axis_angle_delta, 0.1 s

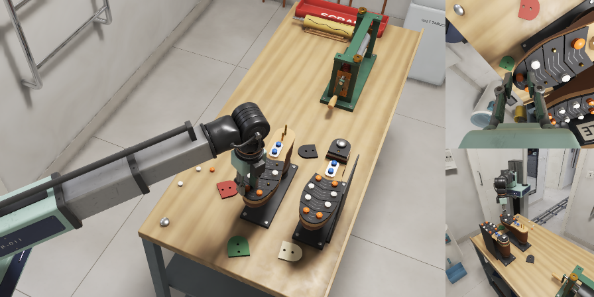R 689 350 198, 0 0 -100, 75 67 0, 29. Base. Camera 740 -410 1210, -10 65 -75, 99 13 -1

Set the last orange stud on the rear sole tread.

position: 0.0 0.0 0.1; rotation: -0.54 0.74 0.40 0.1
base: 0.0 0.0 0.0
